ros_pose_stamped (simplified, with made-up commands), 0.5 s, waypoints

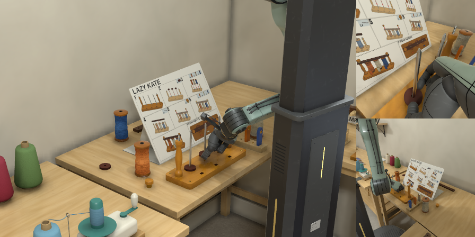R 267 97 46, 37 32 -87, 58 -82 -6, 19, tips 22 29 129, 23 82 131, 8 53 80, -14 50 71. Base. Camera -1205 1341 1013, 73 -56 -39, -60 -80 1
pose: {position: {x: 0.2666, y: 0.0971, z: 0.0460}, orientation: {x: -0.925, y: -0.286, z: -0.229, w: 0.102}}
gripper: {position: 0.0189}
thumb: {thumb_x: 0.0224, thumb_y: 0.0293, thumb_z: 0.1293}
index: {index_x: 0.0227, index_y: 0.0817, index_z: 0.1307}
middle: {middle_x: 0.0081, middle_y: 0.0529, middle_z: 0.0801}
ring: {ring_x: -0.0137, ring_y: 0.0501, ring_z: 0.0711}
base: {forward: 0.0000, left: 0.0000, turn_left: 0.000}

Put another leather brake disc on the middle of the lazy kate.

pose: {position: {x: 0.2663, y: 0.0968, z: 0.0270}, orientation: {x: -0.925, y: -0.288, z: -0.225, w: 0.099}}
gripper: {position: 0.0041}
thumb: {thumb_x: 0.0228, thumb_y: 0.0323, thumb_z: 0.1283}
index: {index_x: 0.0229, index_y: 0.0786, index_z: 0.1295}
middle: {middle_x: 0.0081, middle_y: 0.0543, middle_z: 0.0760}
ring: {ring_x: -0.0137, ring_y: 0.0521, ring_z: 0.0685}
